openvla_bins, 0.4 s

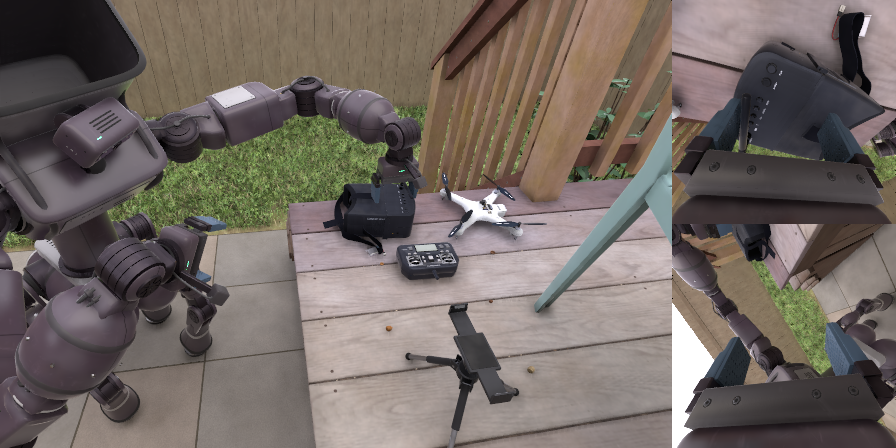R -234 47 726, 30 -9 95, -33 92 19, 93. L 156 -82 1079, -3 78 63, -97 13 -20, 94. Camera 1483, 2 -78 -63

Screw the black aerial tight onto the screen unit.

128 128 128 128 128 128 253 138 127 131 170 128 139 149
